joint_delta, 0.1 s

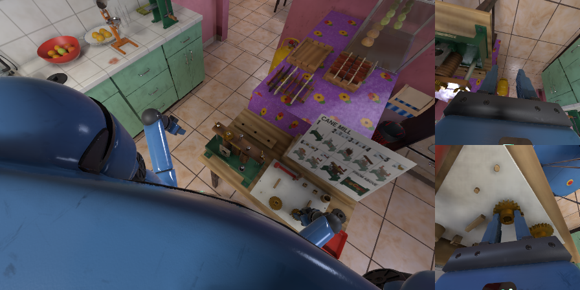R joints 39 -12 88 12 -75 -87, 318 -350 798, 15 15 -98, -71 71 0, 30. L joints 40 -3 116 21 -97 -49, 421 396 1014, 41 -11 -90, 26 97 0, 41. Torso joints 825. Base. Camera 87 26 1731, 41 19 -89, 41 -91 0

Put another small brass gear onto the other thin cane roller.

R500493530499477506487 L501500500501500499500 B500500500
